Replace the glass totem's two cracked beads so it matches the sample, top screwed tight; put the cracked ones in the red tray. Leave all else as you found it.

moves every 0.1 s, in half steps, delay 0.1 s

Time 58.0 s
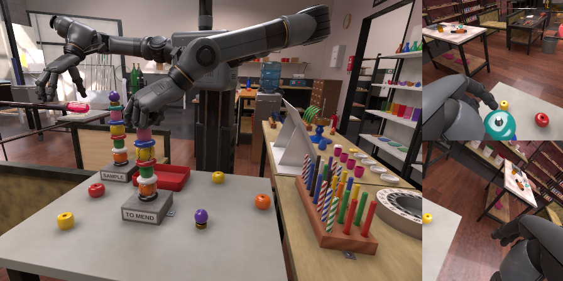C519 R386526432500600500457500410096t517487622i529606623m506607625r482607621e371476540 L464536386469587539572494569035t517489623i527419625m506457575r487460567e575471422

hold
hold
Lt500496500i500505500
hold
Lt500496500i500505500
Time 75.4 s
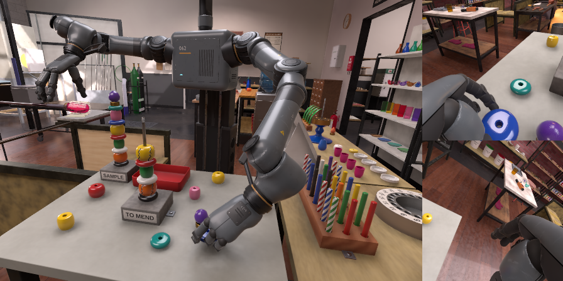C519 R386526432499600500457500410096t517487622i529606623m506607625r482607621e371476540 L507595354469586540572494569032t515488623i526423625m506455564r486457557e563507422

L500514500
L500504500
hold
hold
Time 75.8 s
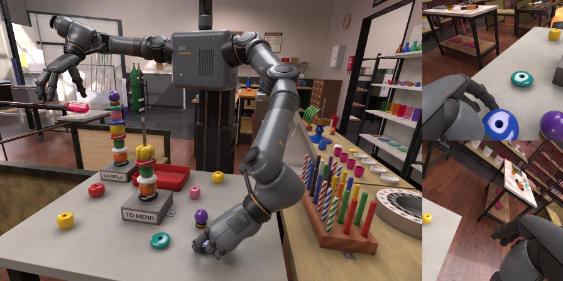C519 R386526432499600500457500410096t517487622i529606623m506607625r482607621e371476540 L507599354469587539572494569032t516488623i526423625m506455564r486457557e559510422

Lt503484498i498515497
Lt501495500i500505500
L500500500t500501500i500499500
L500496500t500501500i500499500
L500484500t500501500i500498500
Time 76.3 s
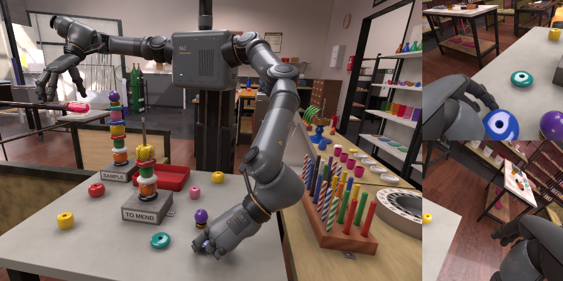C519 R386526432500600500457500410096t517487622i529606623m506607625r482607621e371476540 L507599354470587539572494569034t516490623i526422625m506455564r486457557e559510422

L500466500t500502500i500498500
L493438505t500505500i501494500m500501502r500501502e547450495
L483416511t501503500i501494500m500500506r500501505e554434495
L463412522m500501507r500502506e545428496
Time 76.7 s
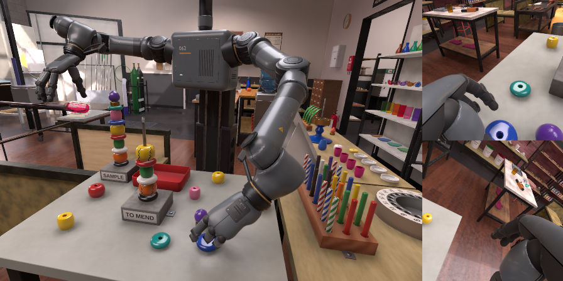C519 R386526432500600500457500410096t517487622i529606623m506607625r482607621e371476540 L506590354470587539572494569040t516493623i527418625m506456565r487458558e566504422

L445418535m500501507r500502506
L433424542502500499500t500499500m500500505r500501505
L429426544m500500504r500500504
L429428544
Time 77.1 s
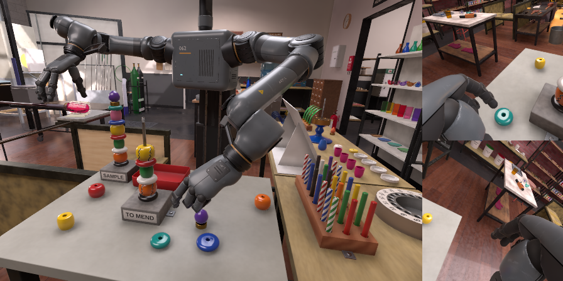C519 R386526432500600500457500410096t517487622i529606623m506607625r482607621e371476540 L494572362470587539572493569041t517493623i527415625m506457573r487460565e574489422

L431428543502502499500
L431426543e490444495
L429428544502500499500e485446495
L429438546e481452494
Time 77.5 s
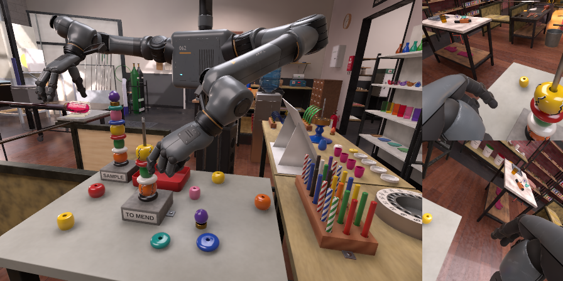C519 R386526432499600500457500410096t517487622i529606623m506607625r482607621e371476540 L479556372471587540572493569041t517493623i527415625m506457575r487460567e574477421

L435458548e479460495
L448490543e478478493
L463522539
L475534531
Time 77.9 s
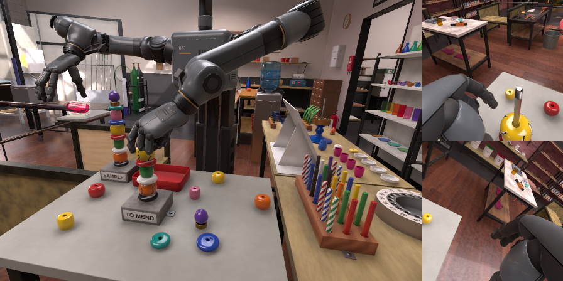C519 R386526432500600500457500410096t517487622i529606623m506607625r482607621e371476540 L466550382471587540572492569041t517493623i527415625m506457575r487460567e569469420

L484528521
L493516511
hold
hold
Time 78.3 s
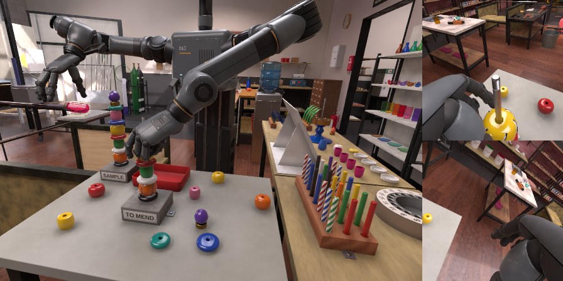C519 R386526432499600500457500410096t517487622i529606623m506607625r482607621e371476540 L463555386471587541572492569041t517493623i527415625m506457575r487460567e566470418

hold
Lt500498500i500503500
Lt500496500i499505500
hold
Lt500496500i500505500
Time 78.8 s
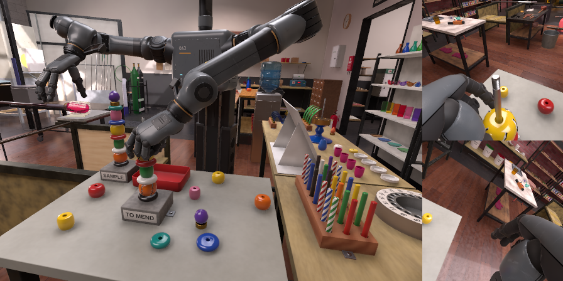C519 R386526432499600500457500410096t517487622i529606623m506607625r482607621e371476540 L463555386471587541572492569037t517491623i527418625m506457575r487460567e566470418

Lt500497500i500505500
Li500505500
Lt500497500i500505500
Lt500496500i500502500
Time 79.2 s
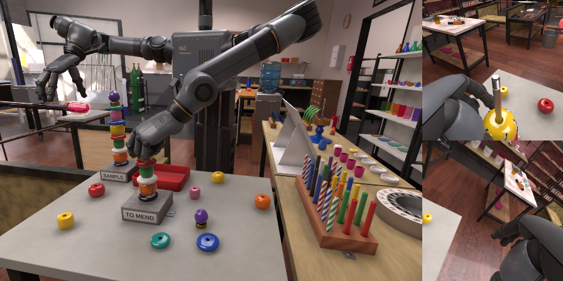C519 R386526432499600500457500410096t517487622i529606623m506607625r482607621e371476540 L463555386471587541572492569031t517487623i526424625m506457575r487460567e566470418

Lt500500501
Lt500493500i499508499m500500499r500500499
Lt501486498i499516497m500500497r500500497
Lt501480496i498520495
L500498500t502481497m500500497r500500497
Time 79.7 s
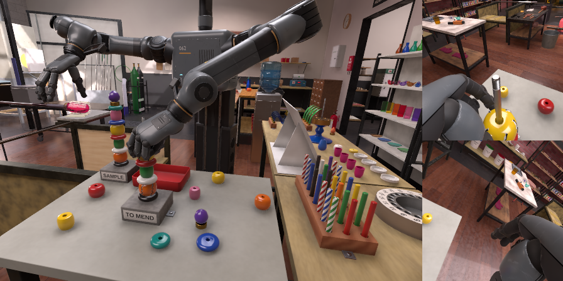C519 R386526432500600500457500410096t517487622i529606623m506607625r482607621e371476540 L463555386471587541572492569028t516485624i526426625m506456573r487460565e566470418

L500484500t502479497i498521495m500500497r500500497
L500468500t503479497m500500497
L501444502t504479497m500500497r500500497
L501426502m500500497r500500497
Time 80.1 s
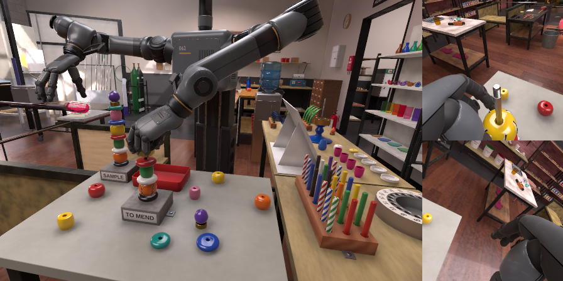C519 R386526432500600500457500410096t517487622i529606623m506607625r482607621e371476540 L463551386471587541572492569027t515485624i526426625m506456569r487459561e567468419

L500416500e516466513
L500418500t505479496m500500497r500499497e514466514
L500418500e514470514
L501418502
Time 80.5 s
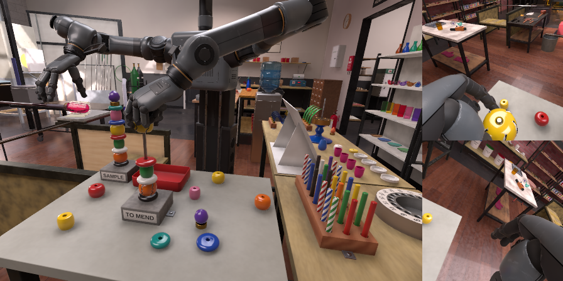C519 R386526432500600500457500410096t517487622i529606623m506607625r482607621e371476540 L463534385471587540572492569027t515485624i526426625m506456566r487459558e571462422

L505422509i498521494m500499498r500499499
L514436520499498498500
L528486541497496497500
L537538559497494497500
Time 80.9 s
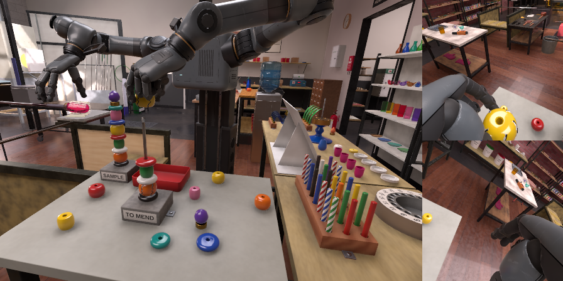C519 R386526432500600500457500410096t517487622i529606623m506607625r482607621e371476540 L465519388471588539571492570027t515485624i526426625m506455564r486458557e575457425

L530572570497494497500
L518580570496494495500
L497582567496494495500
L479584563497494497500
